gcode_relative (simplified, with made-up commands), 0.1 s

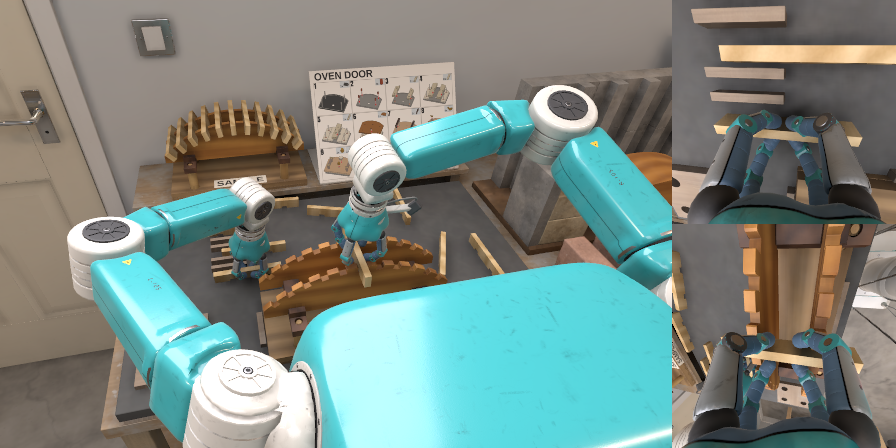R 379 57 997, 20 3 -98, -70 70 -13, 32, tips 0 -23 123, 22 0 123, 0 22 123, -23 0 123. L 535 256 830, 12 12 -99, 71 -70 1, 13, tips 0 12 121, 13 0 122, 0 -15 122, -15 0 122. Base. Camera -180 244 1551, 74 -19 -64, -23 -97 3

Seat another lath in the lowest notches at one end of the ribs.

T1 G91 G1 X-0.1 Y0.0 Z4.1 A0.0 B0.0 C0.0 S31.0
T2 G91 G1 X-1.4 Y-0.4 Z5.1 A0.0 B0.0 C0.0 S0.1
T2 M100 (thumb) 0.0 0.5 1.1
